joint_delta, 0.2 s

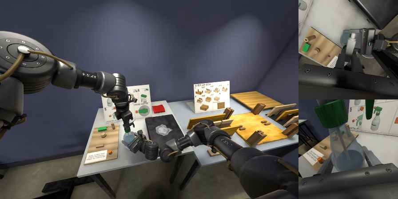R joints 59 22 -114 101 36 -41 -120, 555 27 900, 74 59 -33, 62 -78 0, 75. L joints 118 -6 -133 86 -44 32 -62, 549 22 1040, -1 -1 -100, -91 -41 1, 17. Torso joints 793. Base. Camera 135 -20 1505, 79 -18 -58, -23 -97 0

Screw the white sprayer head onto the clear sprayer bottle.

R502502499499495508502494 L500497496500504499483483 B500500500
